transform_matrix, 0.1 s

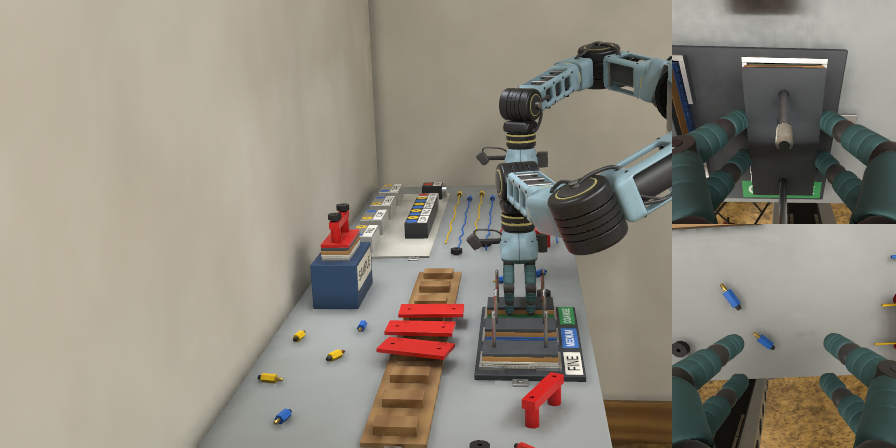R 384 -226 132, 0 0 -100, -4 -100 0, 61, tips 19 -38 131, 19 39 131, -19 38 131, -19 -39 131. L 391 75 38, 0 0 -100, 1 -100 0, 50, tips 19 33 130, 19 -33 131, -19 -33 131, -19 33 131. Base. Camera 386 1715 596, 19 -95 -24, -98 -18 -6
right matrix: 0.999 -0.042 0.003 0.384 -0.042 -0.999 0.000 -0.226 0.003 0.000 -1.000 0.132; gripper: 0.061; thumb: 0.019 -0.038 0.131; index: 0.019 0.039 0.131; middle: -0.019 0.038 0.131; ring: -0.019 -0.039 0.131
left matrix: 1.000 0.010 0.000 0.391 0.010 -1.000 -0.002 0.075 0.000 0.002 -1.000 0.038; gripper: 0.050; thumb: 0.019 0.033 0.130; index: 0.019 -0.033 0.131; middle: -0.019 -0.033 0.131; ring: -0.019 0.033 0.131
base: 0.000 0.000 0.000

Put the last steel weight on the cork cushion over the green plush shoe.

right matrix: 0.999 -0.042 0.004 0.384 -0.042 -0.999 0.000 -0.227 0.004 0.000 -1.000 0.132; thumb: 0.019 -0.039 0.131; index: 0.019 0.038 0.131
left matrix: 1.000 0.010 0.003 0.391 0.010 -1.000 -0.003 0.076 0.003 0.003 -1.000 0.036; gripper: 0.054; thumb: 0.019 0.036 0.130; index: 0.019 -0.037 0.131; middle: -0.019 -0.037 0.131; ring: -0.019 0.036 0.131
